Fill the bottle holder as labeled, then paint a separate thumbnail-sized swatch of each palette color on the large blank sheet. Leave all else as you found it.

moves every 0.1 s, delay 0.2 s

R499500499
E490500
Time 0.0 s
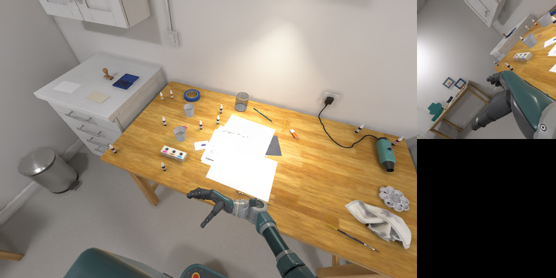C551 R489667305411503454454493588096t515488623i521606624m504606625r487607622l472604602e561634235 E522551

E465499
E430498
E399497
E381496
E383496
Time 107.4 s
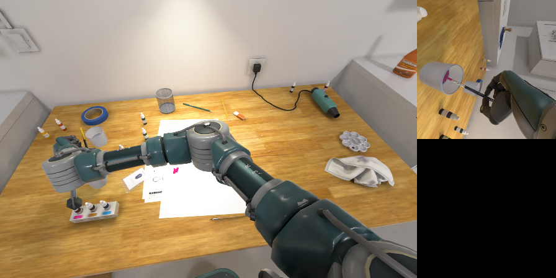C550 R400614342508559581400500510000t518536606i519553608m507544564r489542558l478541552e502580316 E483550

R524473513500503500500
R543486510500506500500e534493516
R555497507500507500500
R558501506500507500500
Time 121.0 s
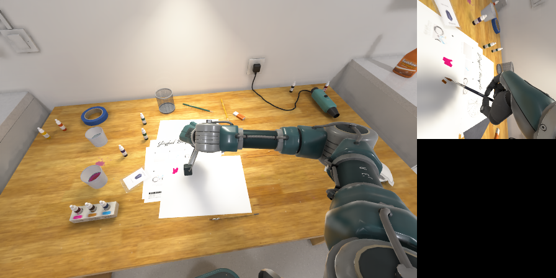C550 R489635359526588540415501553000t518536607i519553608m507544564r489542558l478541552e579583314 E483550

R502489504m500500502r500499501l501500501
R494490492m500500503r500499502l501499502
R488496483e494499504
R490504487e495502502
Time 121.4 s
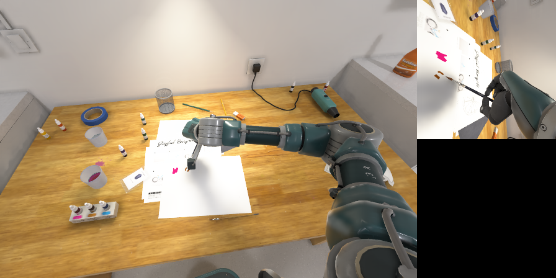C550 R490632360526588540415501553000t518536607i519553608m507544566r490542559l479541553e580581314 E483550

R498510498
R505509508
R507503511
R506494510
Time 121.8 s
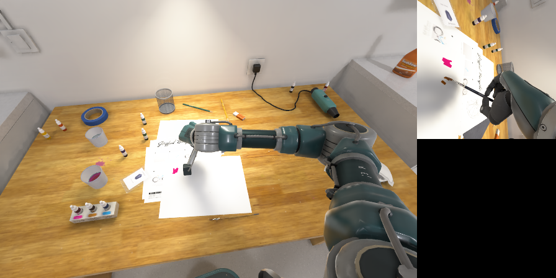C550 R489635360526588540415501553000t518536607i519553608m507544567r490541560l479540554e578583314 E483550

R502489504
R494490493
R488496483
R490505486
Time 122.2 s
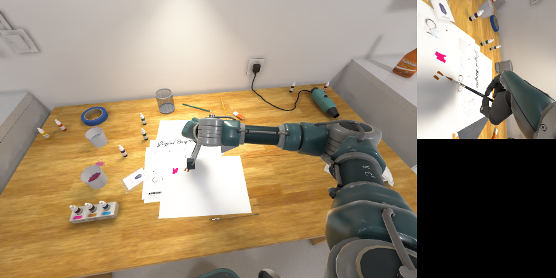C550 R489632361526588540415500553000t518536607i519553608m507544567r490541560l479540554e579581315 E483550

R498510498
R505509508
R508503512
R506494509
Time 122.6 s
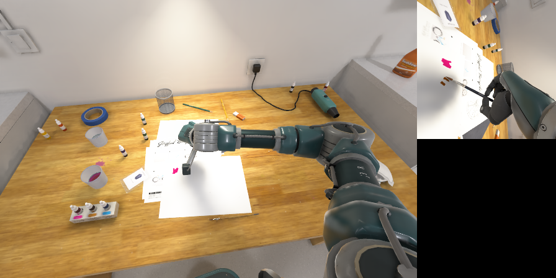C550 R488635360526588540415501553000t518536607i519553608m507544567r490541560l479540554e578583315 E483550

R502488504
R494490492
R488497483
R490505487
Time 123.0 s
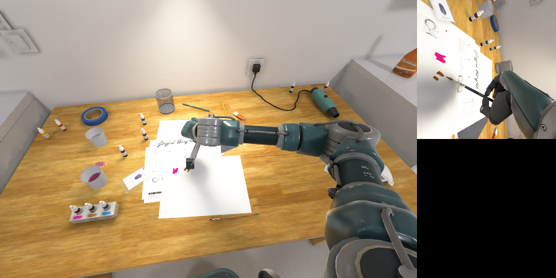C550 R488632360525588540415500553000t518536607i519553608m507544567r490541560l479540554e579582315 E483550

R498510498e499502500
R506508509
R507502512
R505494510
